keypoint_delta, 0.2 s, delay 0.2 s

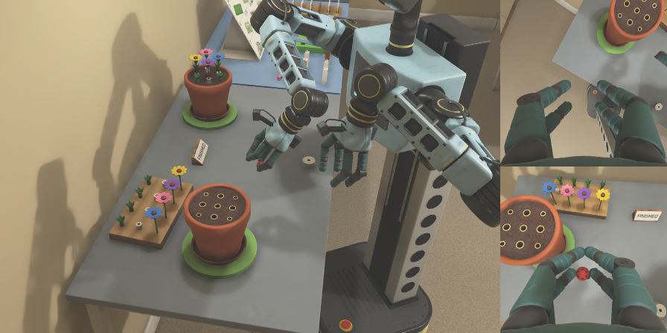R 19 828 1059, -57 82 6, 10 0 99, 0, tips 18 -5 131, 19 9 131, -19 16 131, -19 -19 131. L 189 708 857, -25 97 -8, -34 -1 94, 35, tips 19 26 131, 19 -26 131, -19 -26 131, -19 26 131. Base. Camera 1038, 0 63 78, 100 0 0

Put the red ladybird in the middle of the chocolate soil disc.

R449468453512500449497500448t500501500i500498499m500499499r500501500 L500500500498500504501500495t500500500i500500500m500500500r500500500 B500500500
